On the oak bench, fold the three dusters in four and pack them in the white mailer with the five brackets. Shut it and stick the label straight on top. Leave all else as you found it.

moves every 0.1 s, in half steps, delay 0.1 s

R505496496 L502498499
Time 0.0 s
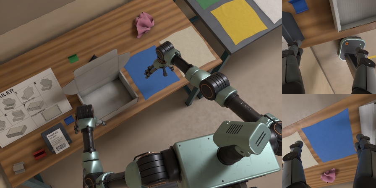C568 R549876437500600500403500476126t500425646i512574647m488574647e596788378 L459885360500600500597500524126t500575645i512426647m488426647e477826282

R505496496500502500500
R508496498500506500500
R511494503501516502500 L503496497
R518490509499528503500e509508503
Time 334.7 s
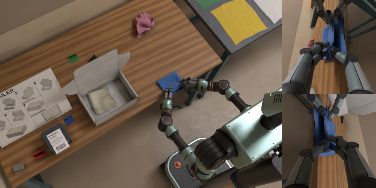C568 R588910434407530520478409534000t500494646i512506647m488506648e684869359 L568910422519531593523591465000t500506647i512494648m488495648e597869303

hold
hold
hold
R502496499i500483491m500481490 Lt500476486
R502494499t500515491i500490494m500488493 L501496497t500484491i500511494m500512493
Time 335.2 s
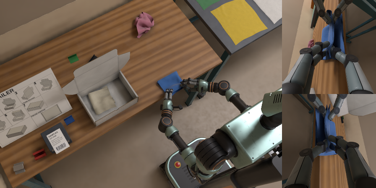C568 R588910434407530520478409534000t500494646i512506647m488506648e684869358 L568910422519530593523591466000t500506647i512494648m488495648e597869303

R502494499t500499497i500503498m500502497 L501494497t500501496i500497497m500497497
R501494497t500487499i500512500m500512499 L501494497t500512499i500488499m500487499
Rt500486500i500513501m500514500 Lt500515499i500487499m500486499
R503496497t500487501i500511501 L501496496t500514501i500488501m500487501
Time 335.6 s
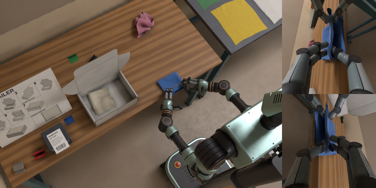C568 R588910434407530520478409534007t500488645i512512646m488511646e684869358 L568910422519530593523591466007t500512645i512488646m488489646e598869303

R508494493t500495500i500505500m500506500 L504496488t500506500i500495500m500495500
R515494487i500501500m500501500 L509494476t500501500
R529494478 L509490457498498501500t500499500
R542494474502502499500 L503484440496496499500
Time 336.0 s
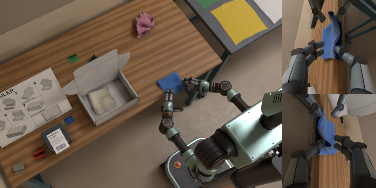C568 R590909432407530520478409534023t500480645i512520647m488519647e685869357 L569909419519531593523591466023t500521645i512481646m488481647e599869300

R549494477506510498500 L488474424489490499500
R551496488510520497500 L469462420483486499500
R551500496511524496500 L453452427479482499500
R552500504511526496500 L443448441479480499500
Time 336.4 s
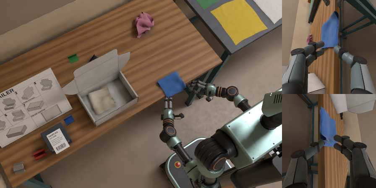C568 R600908429409530530479407532023t500480645i512519647m488519647e692866348 L565903403512540591526587459023t500520645i512481646m488481646e600866286

R550502511511526496500 L435446450475478502500
R547502516511526496500 L433444457474478504500
R544506519512526498500 L433442461474478504500
R545508521512528498500 L431442464474476504500
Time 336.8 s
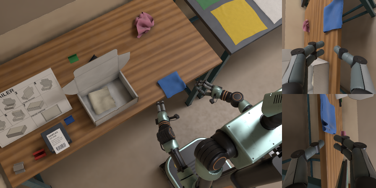C568 R612909432419529550483405527023t500480645i512519647m488519647e698863340 L549891392496557582532578447023t500520645i512481646m488481646e585862272

R543512522512528498500 L428440467472476505500
R543514522512526498500 L427438471472476505500
R540514520510524497500 L432440478477480506500
R536514520508522498500 L440448484480482504500
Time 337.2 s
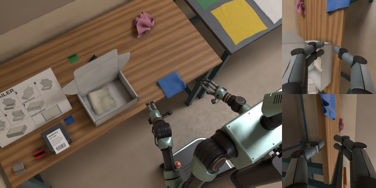C568 R621912437430526566486404522023t500480645i512519647m488519647e700861338 L534879385482571568538569439023t500520645i512481646m488481646e561857270

R524510515506516498500 L456464489484486503500
R516506510504510499500 L473476494490492501500
L489488497496496501500
L497494499
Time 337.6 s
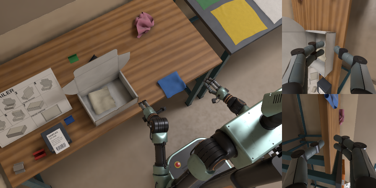C568 R625914439436524572486403521023t500480645i512519647m488519647e699861338 L527874384477576561542565436023t500520645i512481646m488481646e550853273

R502498499
hold
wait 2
L503500501
hold
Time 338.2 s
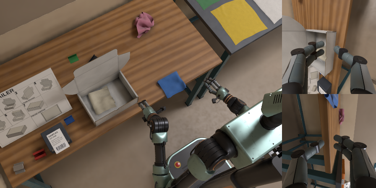C568 R625914439436524573486403521023t500480645i512519647m488519647e699861338 L527873384476576561542565436023t500520645i512481646m488481646e550854273

hold
hold
B500504500
B500514501
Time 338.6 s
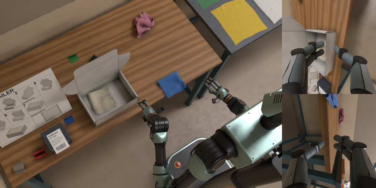C568 R625914439436524573487403521023t500480645i512519647m488519647e699861338 L527873384476576561542565436023t500520645i512481646m488481646e551854273

B500529502
R494496496502500499500 B500543503
B500554504
B500559504
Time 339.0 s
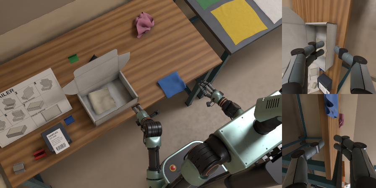C568 R613914432435524572487403520023t500480645i512519647m488519647e690861332 L516873377476576561542565436023t500520645i512481646m488481646e542854267

B499561504
B499555504
B500547504
B500536503
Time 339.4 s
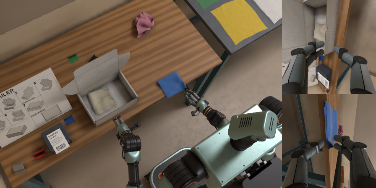C568 R590913418434524572486403520023t500480645i512519647m488519647e670861320 L494874361475575561543565437023t500520645i512481646m488481646e523854253

L506498504 B500520501
hold
L508496504498500501500
hold
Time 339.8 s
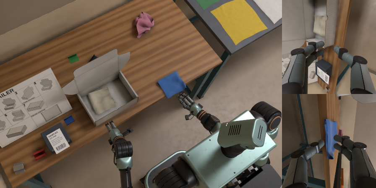C568 R584913414434524571486403520023t500480645i512519647m488519647e662861315 L488874357475576561543565437023t500520645i512481646m488481646e515855248

hold
hold
hold
L502498499
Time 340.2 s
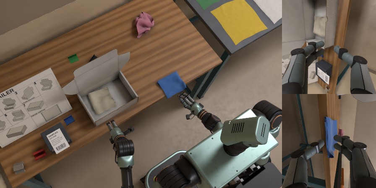C568 R585913414434524571486403520023t500480645i512519647m488519647e662861315 L488874357475576560543564437023t500520645i512481646m488481646e515854247

hold
hold
hold
R501502502t500497500i500503500m500504500
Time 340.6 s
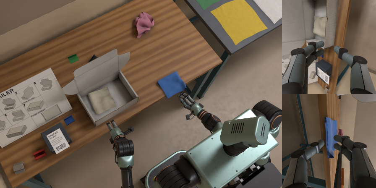C568 R585913414434524571486403520023t500480645i512519647m488519647e661861314 L488874357475576560543564437023t500520645i512481646m488481646e515855248

R499504504500502500500t500488500i500512500m500512500
R497510511503504501500t500482500i500518500m500519500
R495516518503504501500
R493516523504506501500t500491500
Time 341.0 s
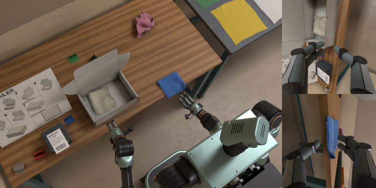C568 R584915416435523573487403519048t500467645i512532647m488532647e661862316 L488874357475576560543564437023t500520645i512481646m488481646e515855248

R490516527504506501500
R486512528503504501500m500501500
R482508529501502502500
R480506530
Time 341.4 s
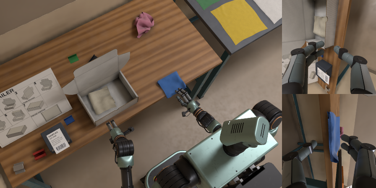C568 R581918423438520575489402517060t500461645i512537647m488538647e656866322 L488874357475576560543564437023t500520645i512481646m488481646e515855248

R480504530
R483506526
R488508521
R492516513
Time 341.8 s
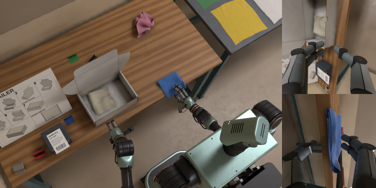C568 R577920428438520575489402517060t500461645i512537647m488538647e653867327 L488874357475576560543564437023t500520645i512481646m488481646e515855248

R496520508
R499518503
R501512502
hold
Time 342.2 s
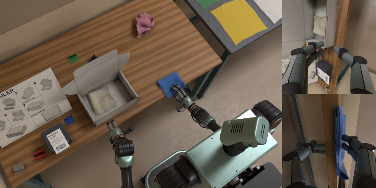C568 R576923430438520575489402517060t500461645i512537647m488538647e651868331 L488874357475576560543564437023t500520645i512481646m488481646e515855248

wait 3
R502500499
R504502499
R505500496i500499499
R506500494
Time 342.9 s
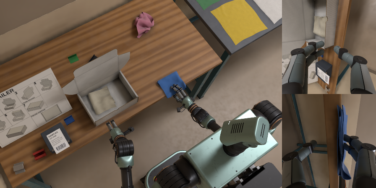C568 R576924429438520575489402517061t500461645i512539647m488539647e651868331 L488874357475576560543564437023t500520645i512481646m488481646e515855248

R508500491m500498500
R507500489
R507500489i500498500m500497500
R506498492i500497500
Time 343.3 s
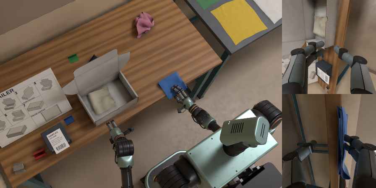C568 R577924428438521575489402517062t500461645i512539646m488539647e652868329 L488874357475576560543564437023t500520645i512481646m488481646e515855248

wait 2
R502500499m500497499
Ri500497500
R504496499t500505500i500494500m500494500
R504490499i500495500m500495500
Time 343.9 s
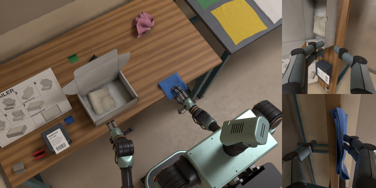C568 R578924427438521575489402517061t500461645i512539646m488539646e652868329 L488874357475576560543564437023t500520645i512481646m488481646e515855248

R504484494t500505500i500495500m500495500
R508484491t500505500i500495500m500495500
R508486491t500505500i500495500m500495500
R508488491t500505500i500495500m500495500
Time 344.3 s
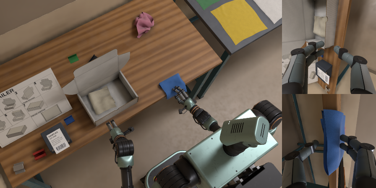C568 R579922426438521575488402518050t500467646i512533646m488534647e653867327 L488874357475576560543564437023t500520645i512481646m488481646e515855248

R504490494t500505500i500495500m500495500
R503492497t500505500i500495500m500495500
R501492497t500505500i500495500m500495500
R501492497t500505500i500495500m500495500
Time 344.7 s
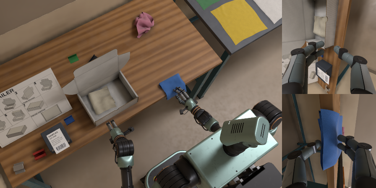C568 R579920425438521575489402517037t500473646i512527646m488527647e655866325 L488874357475576560543564437023t500520645i512481646m488481646e515855248

R502490499t500505500i500495500m500495500
R502490499t500505500i500495500m500495500
R502492499t500505500i500495500m500495500
R502492499t500505500i500495500m500495500
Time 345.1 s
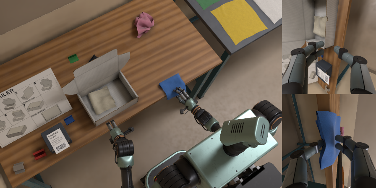C568 R579918425438521575489402517027t500479646i512522646m488522647e655866324 L488874357475576560543564437023t500520645i512481646m488481646e515855248

R502492499t500505500i500495500m500495500
R502492499t500505500i500495500m500495500
R502492499t500505500i500495500m500495500
R502492499t500505500i500495500m500495500
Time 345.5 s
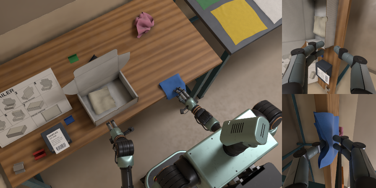C568 R579917425438521575489402517014t500485646i512516647m488516647e655866323 L488874357475576560543564437023t500520645i512481646m488481646e515855248

R502492499t500505500i500495500m500495500
Rt500505500i500495500m500495500
R500496500t500505500i500495500m500495500
Rt500506500i500495500m500495500
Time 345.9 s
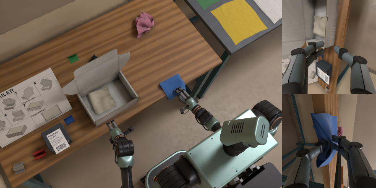C568 R580916425438521575489402517005t500490646i512511647m488511647e655866323 L488874357475576560543564437023t500520645i512481646m488481646e515855248

Rt500506500i500494500m500494500
R502498499t500503499i500493499m500493499
Ri500491499m500492499
Rt500506497i500495498m500496498
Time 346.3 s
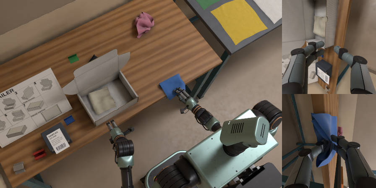C568 R579916425438521575489402517002t500490648i512509648m488508648e655866323 L488874357475576560543564437023t500520645i512481646m488481646e515855248

Rt500515494i500490496m500491496
Rt500523489i500485492m500485492
Rt500528485i500480490m500480490
Rt500527485
Ri500481490
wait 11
